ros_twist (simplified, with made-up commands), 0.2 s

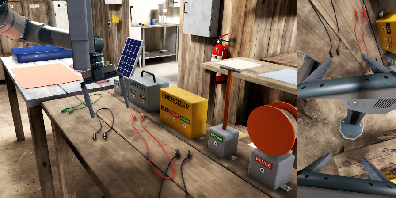R 356 -66 417, 0 0 -100, 0 100 0, 128. L 389 421 107, 21 -32 -92, 97 -3 23, 128. Base. Camera 398 -544 505, 14 93 -35, 99 -15 0

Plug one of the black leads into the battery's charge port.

right_twist: {linear: {x: 0.000, y: 0.000, z: 0.000}, angular: {x: 0.00, y: 0.00, z: 0.00}}
right_gripper: {position: 0.128}
left_twist: {linear: {x: -0.107, y: -0.015, z: 0.000}, angular: {x: -0.06, y: 0.36, z: 0.03}}
left_gripper: {position: 0.128}
cmd_vel: {linear: {x: 0.000, y: 0.000}, angular: {z: 0.00}}
